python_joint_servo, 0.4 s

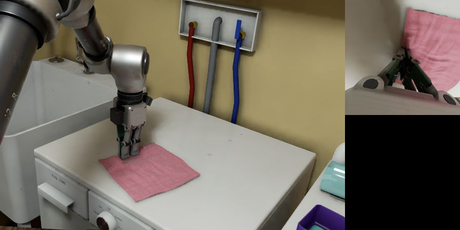R joints -84 44 87 0 49 45, 402 542 18, 0 0 -100, 62 -78 0, 2. Camera 481 -302 524, 3 91 -42, 100 0 8
arm.servo_j([-1.458, 0.761, 1.520, -0.004, 0.863, 0.786])
arm.gripper.move(0.002)

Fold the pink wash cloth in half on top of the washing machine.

arm.servo_j([-1.454, 0.762, 1.528, -0.003, 0.855, 0.782])
arm.gripper.move(0.000)
